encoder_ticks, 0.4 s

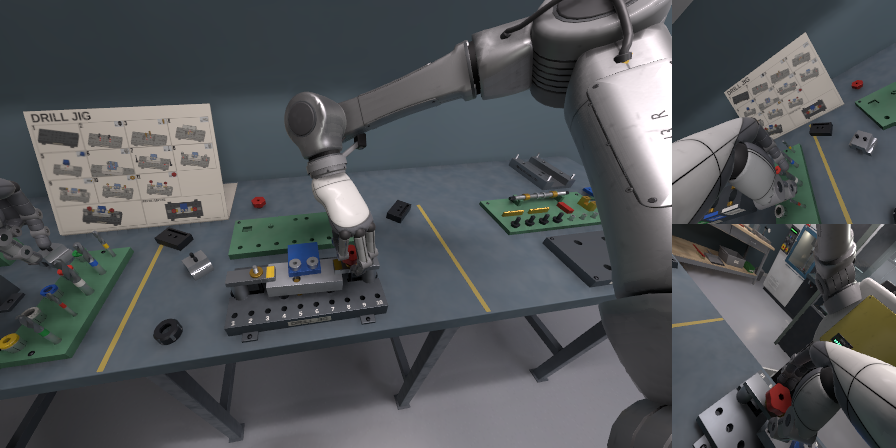R joints 111 44 -110 97 -38 91 38, 449 -88 116, -1 2 -100, -95 -31 0, 47, tips 13 19 134, 25 82 136, 7 82 136, -11 43 71. L joints 103 110 -84 127 -95 72 -125, 462 381 192, 0 0 -100, -97 -23 0, 6, tips 16 -34 134, 17 -67 135, 7 -47 80, -11 -43 71. Torso joints 618. Base. Head -9 41. Camera 138 -11 464, 74 -12 -66, -16 -99 0
3315,2551,801,3150,1610,3085,2475,47,13,19,134,25,82,136,7,82,136,-11,43,71,3219,3296,1087,3492,964,2864,628,6,16,-34,134,17,-67,135,7,-47,80,-11,-43,71,618,0,0,2048,1946,2515

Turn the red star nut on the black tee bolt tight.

3359,2480,860,3216,1357,3194,2090,48,13,19,134,25,82,136,7,83,135,-11,43,71,3219,3295,1087,3492,964,2864,629,6,16,-34,134,16,-67,135,7,-47,80,-11,-43,71,618,0,0,2048,1948,2514
